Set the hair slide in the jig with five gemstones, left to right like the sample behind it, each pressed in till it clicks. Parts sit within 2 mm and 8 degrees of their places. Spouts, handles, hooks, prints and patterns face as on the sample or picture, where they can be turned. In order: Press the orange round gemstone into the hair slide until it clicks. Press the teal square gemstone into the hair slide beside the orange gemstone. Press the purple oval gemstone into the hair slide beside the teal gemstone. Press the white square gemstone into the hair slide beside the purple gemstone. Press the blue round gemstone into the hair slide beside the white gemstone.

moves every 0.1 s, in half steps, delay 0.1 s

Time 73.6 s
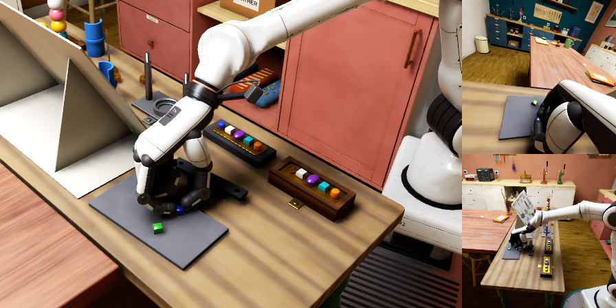C538 R487661418515594469410500457000t524549655i526580657m509561605r486557593l469555584e600569478

Rt501505499i501496499m500500495r500500496
Rt500506498m500500495r500500496l501501497
Ri501495498m500500495r500500496l501501497
Rt501507497i501494497m500500496r500501496l501501497
R503492499m500500496r500501496l500501497
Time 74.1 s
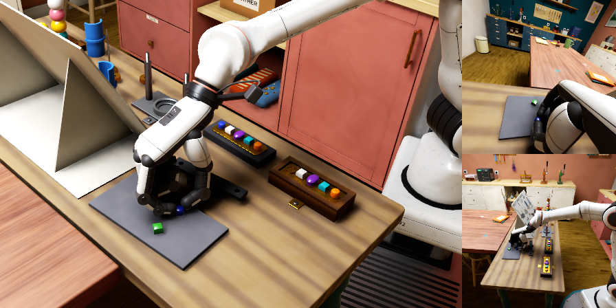C538 R487661418515594469410500457000t525550655i526580657m509561597r486557587l470557579e600569478

R504484502m500500496r500501496l500501497
R509470504496498498500
R516460509493498497500t500506498m500501497r499501497l500501497
R526456516484496491500t500504499i500496498m500502498
R535458520477492488500t500503499m500502500r499502499l500500499
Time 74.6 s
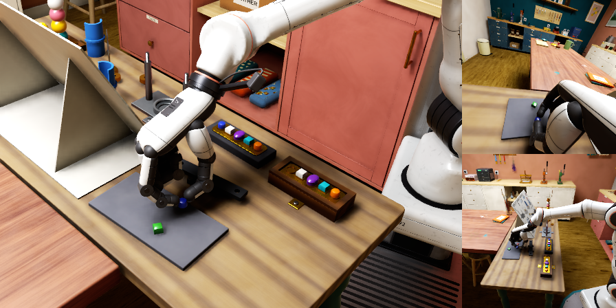C538 R489656419516593467410500456000t525550655i526580657m509561592r486558582l470558575e602568479

R538466523472490485500t500504498m500501502r500501501l500499501
R538474523470490483500t500505498r500501501
R540482524471490481500i501495498m499500500r500501500l501500500
R543482526471490481500t500506497i501494497m500500498r500501498l501501499
R553482530471488481500
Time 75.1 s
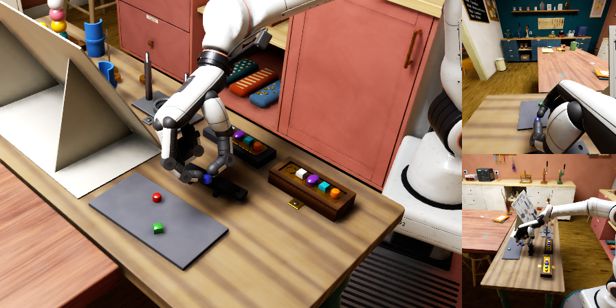C538 R499647423530580448414500449001t524550655i526580657m509563592r486560582l469558574e604567483

R562484534473486482500t501507497m500501498l500501499
R573488538487482490500r499501498
R580490542501480498500l500500499
R574492539514482508500
R564500533522484514500
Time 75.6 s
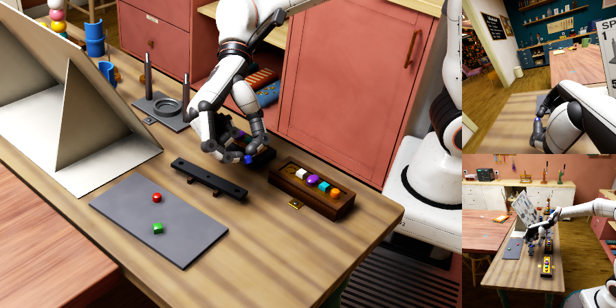C538 R517642432544568441421499439001t525550655i526580657m509564590r485561580l469560573e609566486

R553504528525486518500
R549506524526488520500
R547510523525488522500
R545516522525488522500
R541524520524490519500
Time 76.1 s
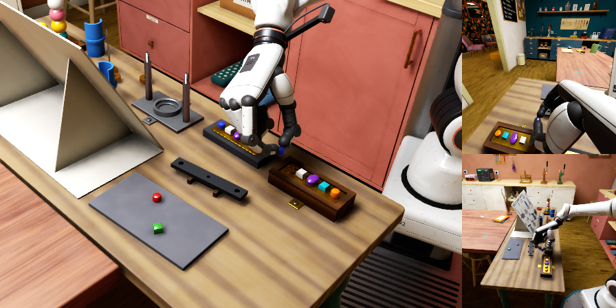C538 R531644441535586462428499431001t525550655i526580657m509564590r485561579l469559572e628563485

R535532515519490517500
R520534509510492511500
R507532503507496505500t500506497m500500499
R501522498t500505498i501495498
R499510497t500503498i501497498m500499501r500500501l501500501
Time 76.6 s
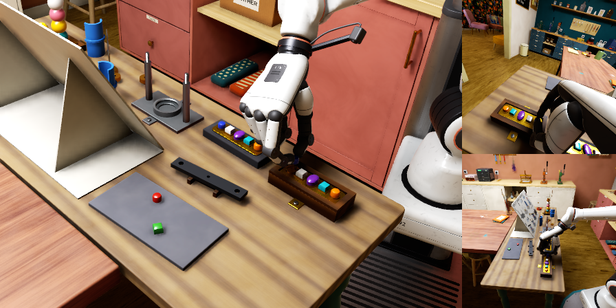C538 R538653446525594477433500426001t525550655i526580657m509564589r485561579l469559572e638563484

R499504497m500499503r500499503l501499502
Rm500499504l501499503
R500500500m500499504r500499503l501499503
hold
hold
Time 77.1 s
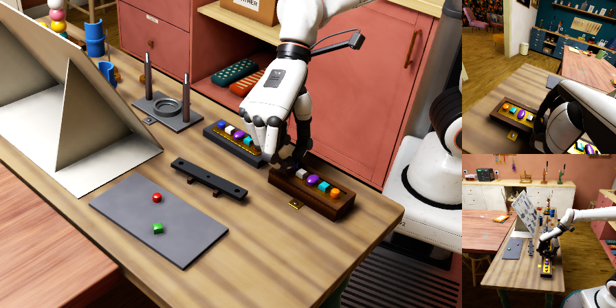C538 R538655445525594477433500426001t524550655i526580657m509563593r485560583l469558575e637563485

Ri500496499
Rt500504499
hold
Ri501496498m500501499r500500499l501500499
hold
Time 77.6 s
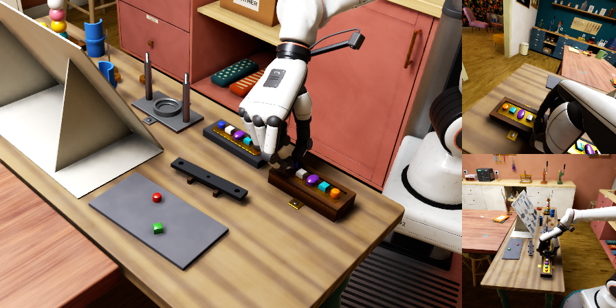C538 R538655445525594477433500426000t524550655i526580657m509562594r486560584l469558576e637563485

Rt501504498
Rt501505498i501495497
R498502499t501508497i501492496m500500499r500501499
R497506501t501510496i501491495m500500498r500501498l500501499
R496508498m500501497r500501497l500501498
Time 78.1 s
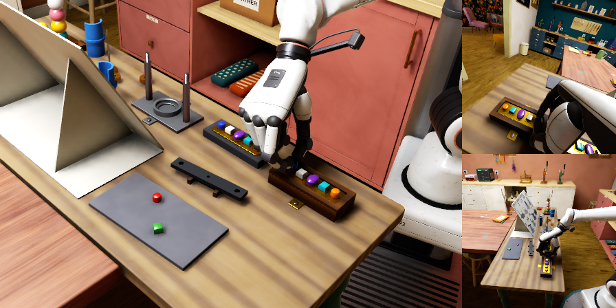C538 R537655445525594477433500426001t525550655i526580657m509563593r486560583l469558575e637563485

R496508498t501508496i502492496m500501497l500501498
R499508497i501493497
R500506500
R502510501i501492496
R502516501t501510496i502491496
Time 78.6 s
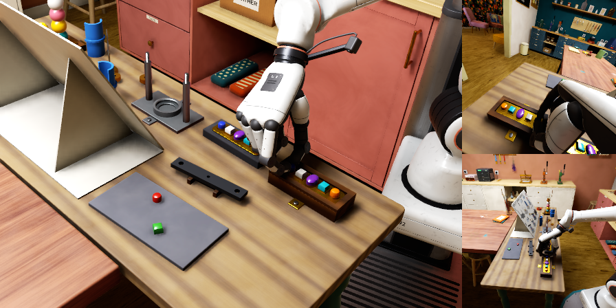C538 R537657445525594477433500426001t525550655i526580657m509564589r486561580l469559573e635563485

R502518501t500511495i502490495
R504520502t500513495i502489495
Rt500514494i502488494
Rt500515494i502486494
hold
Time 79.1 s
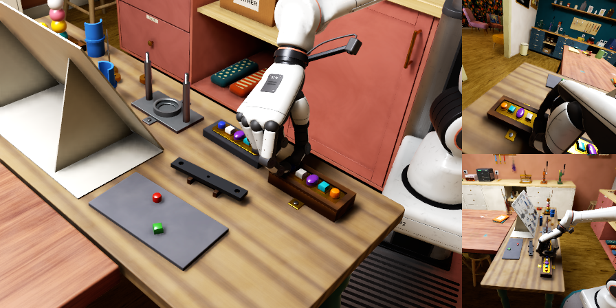C538 R537657445525594477432500426001t526549654i526580656m509564589r486561580l469559573e635563485

R502520501
R502518501t500512496i502489496
R502508501t500504499i501496499
R502498501t500499500i500501500
R502496501t500498500
R503494499t500497500i500502500
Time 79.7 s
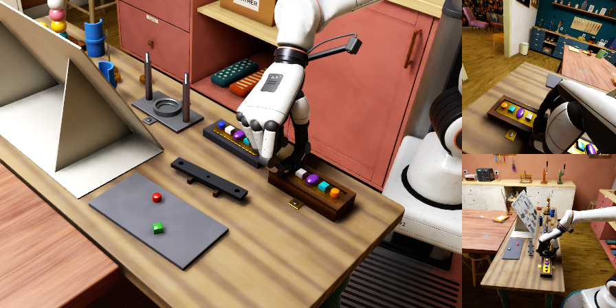C538 R537657445525594477433500426002t526549655i526580656m509564589r486561580l469559573e635563485

R502488501498500499500t500497500i499503500
R502480501t500494500i499508500m500499505r500499502l501498503
R507468503496500494500t499489500i498513500m500499508r500496505l501497504
R513456506491500490500t498486502i498516500m500499508r500498508l501497508
R516444509485500485500t497488504i498514502m500500509r500499505l500500505
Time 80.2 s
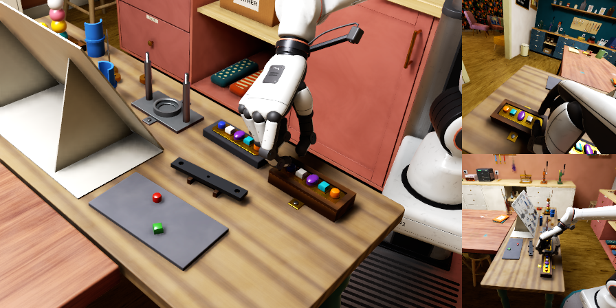C538 R538651445528593475433501426016t525540655i524591656m509563595r486558584l469557576e637563485

R521438511482500481500t498494502m500499508r500500503l501500504
R525436513480500476500t499498500r500500503l501500502
R527440512478500475500m500499503r500501504l500500502
R526450511478498475500m500500502r500500503l500500503
R522462510481498479500r500500503
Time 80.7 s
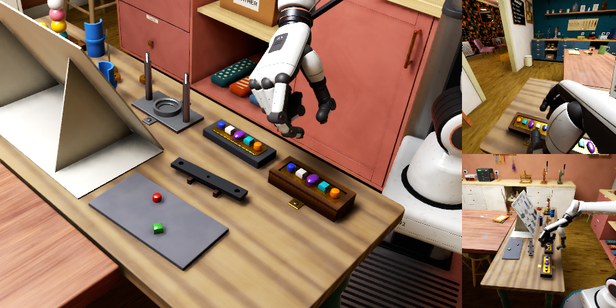C538 R545635448543581459432499427030t523531656i523602658m509562604r486558591l469556582e636563484

R516478509486498483500
R511492505490498487500r500499502l501499501
R507502503495500491500
R504506500
hold
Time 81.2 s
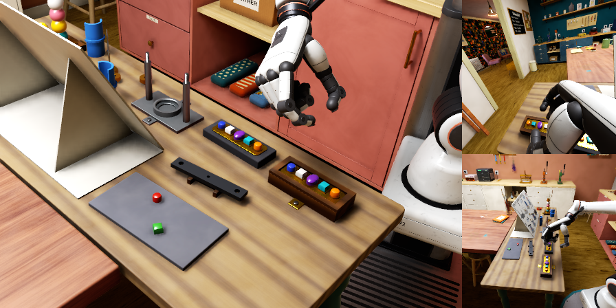C538 R549630449552571452432500427030t523531656i523602658m509562606r486557594l470555584e633563484

hold
R500500500
hold
hold
hold
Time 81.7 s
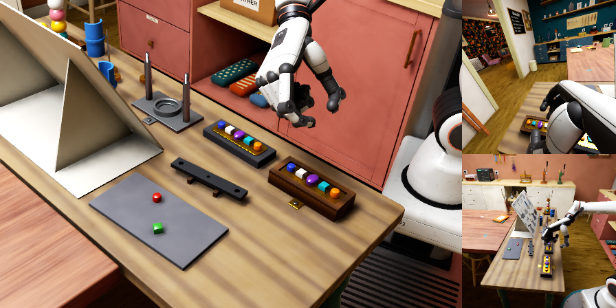C538 R549631449552571452432500426030t523531656i523602658m509562606r486557594l470555584e632563485

hold
hold
hold
hold
hold
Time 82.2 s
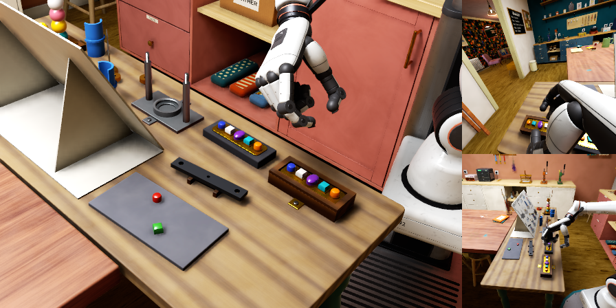C538 R549631449552571452432500426030t523531656i523602658m509562606r486557594l470555584e632563485

done
